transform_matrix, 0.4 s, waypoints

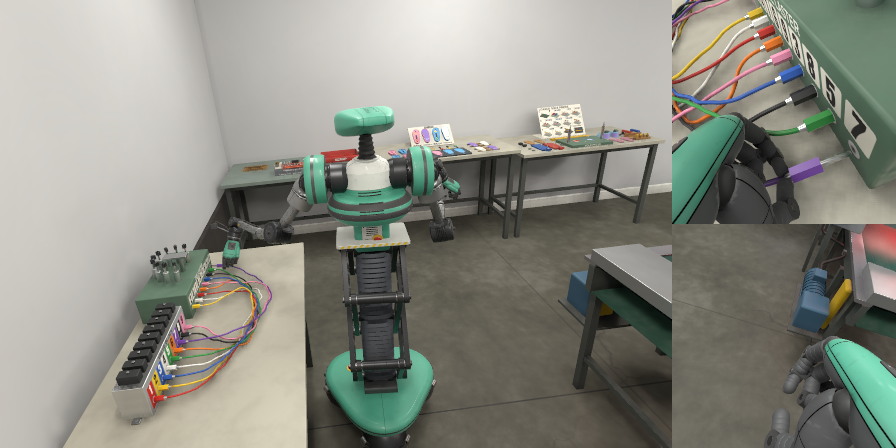R 376 -407 1034, 32 9 -94, -6 -99 -12, 7, tips 18 31 106, 18 63 108, 6 43 74, -10 40 66, -22 39 60. L 182 706 840, 7 34 -94, 99 9 11, 0, tips 18 -38 107, 19 -54 108, 7 -45 61, -10 -44 54, -23 -42 50. Base. Camera -1492 62 1766, 91 5 -40, 1 -100 -9
right matrix: 0.945 -0.064 0.320 0.376 -0.099 -0.991 0.093 -0.407 0.311 -0.120 -0.943 1.034; gripper: 0.007; thumb: 0.018 0.031 0.106; index: 0.018 0.063 0.108; middle: 0.006 0.043 0.074; ring: -0.010 0.040 0.066; little: -0.022 0.039 0.060
left matrix: -0.124 0.990 0.071 0.182 0.936 0.093 0.340 0.706 0.330 0.108 -0.938 0.840; gripper: 0.000; thumb: 0.018 -0.038 0.107; index: 0.019 -0.054 0.108; middle: 0.007 -0.045 0.061; ring: -0.010 -0.044 0.054; little: -0.023 -0.042 0.050
base: 0.000 0.000 0.000

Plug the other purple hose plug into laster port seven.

right thumb: 0.018 0.031 0.107; ring: -0.010 0.040 0.065; little: -0.021 0.039 0.060
left matrix: -0.124 0.990 0.071 0.185 0.936 0.092 0.341 0.719 0.331 0.109 -0.937 0.845; thumb: 0.019 -0.052 0.098; index: 0.022 -0.040 0.099; middle: 0.007 -0.045 0.062; ring: -0.010 -0.044 0.055; little: -0.022 -0.042 0.051
